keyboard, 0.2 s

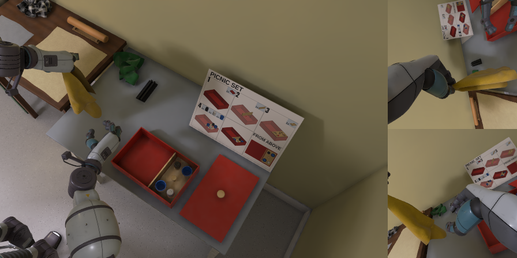R -338 1044 517, -43 47 77, 87 -1 49, 37, tips 21 29 153, 30 86 155, 6 86 154. L -435 858 689, -21 70 69, -98 -18 -11, 0, tips 16 -53 152, 30 -60 154, 6 -65 155. Base. Camera 1287, 1 90 45, 100 -1 0

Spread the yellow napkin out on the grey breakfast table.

-
